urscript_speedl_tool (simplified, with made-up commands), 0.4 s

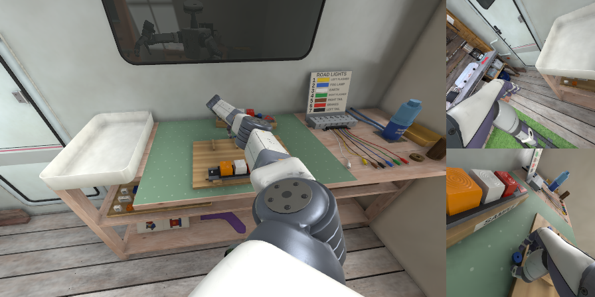R 68 531 772, 0 100 0, 99 0 16, 22, tips 15 21 125, 15 73 125, 6 44 74, -10 40 67, -21 39 60. L -493 295 210, 0 100 0, 86 0 -52, 96, tips 15 12 123, 21 -106 124, 4 -106 125, -13 -107 122, -28 -104 102. Base. Head -59 39. Camera 552, 0 63 78, 100 0 0

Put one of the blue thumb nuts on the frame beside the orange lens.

right: speedl(in_tool([0.000, 0.001, 0.007, 0.00, 0.00, 0.00]), a=5)
right: rq_move(195)
right: set_thumb([0.000, 0.000, 0.000])
right: set_index([0.000, 0.000, 0.000])
right: set_middle([0.000, 0.000, 0.000])
right: set_ring([0.000, 0.000, 0.000])
right: set_little([0.000, 0.000, 0.000])
left: speedl(in_tool([0.000, 0.000, 0.000, 0.00, 0.00, 0.00]), a=5)
left: rq_move(0)
left: set_thumb([0.000, 0.000, 0.000])
left: set_index([0.000, 0.000, 0.000])
left: set_middle([0.000, 0.000, 0.000])
left: set_ring([0.000, 0.000, 0.000])
left: set_little([0.000, 0.000, 0.000])
set_base([0.000, 0.000, 0.000])
set_head([0.00, 0.00])
